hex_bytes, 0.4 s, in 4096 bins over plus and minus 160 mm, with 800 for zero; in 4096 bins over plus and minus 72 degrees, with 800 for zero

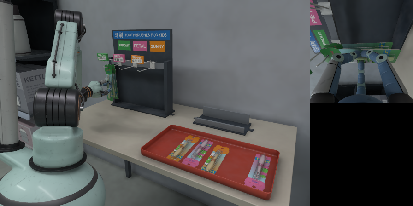R -274 319 1196, 53 1 85, -45 85 27, 16, tips 0 -11 146, 8 3 146, -25 14 147. Base. Camera 493, -1 34 94, 100 3 0

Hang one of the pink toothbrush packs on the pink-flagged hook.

8087FE6E980080080076D80068280095E8DF7FF70E8947F5800800800
